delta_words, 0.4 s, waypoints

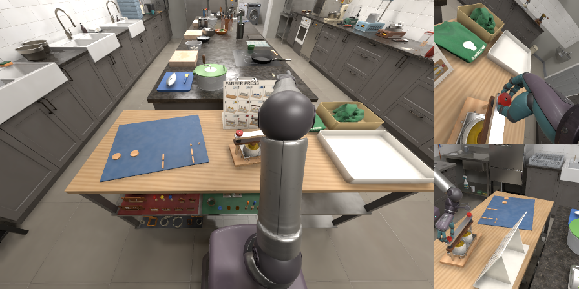R 373 472 552, -1 100 1, 100 1 -7, 25, tips 18 26 124, 24 66 125, 3 65 125, -10 42 56, -22 42 51. Base. Head 0 48. Camera 1511, 0 74 67, 100 0 0

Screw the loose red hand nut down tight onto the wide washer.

R left 1 tipnear 1 cw 26 open 3t500497500i500502500m500502500r500499500l500500500 B500500500
